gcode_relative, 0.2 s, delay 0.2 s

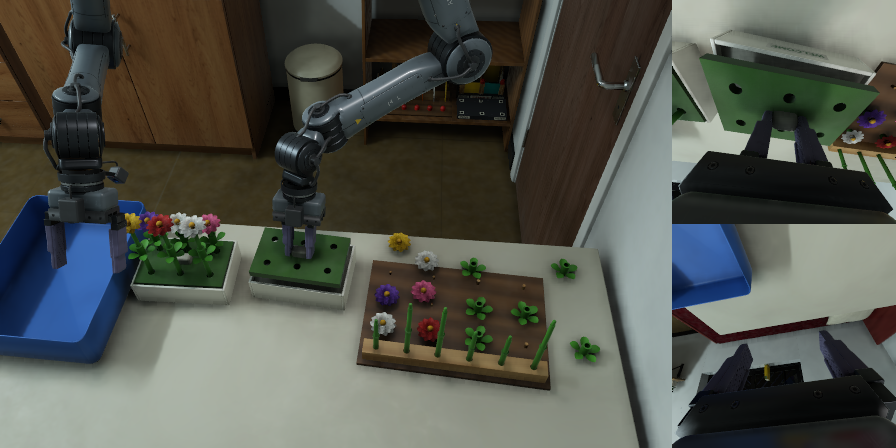R 450 -219 1041, 57 0 -82, 0 100 0, 94. L 260 86 867, 34 -3 -94, 8 100 0, 33. Base. Camera 964 294 1787, -64 -12 -76, -12 99 -5

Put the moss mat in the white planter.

T2 G91 G1 X-1.1 Y-0.2 Z-9.1 A0.0 B0.0 C0.0 S27.6
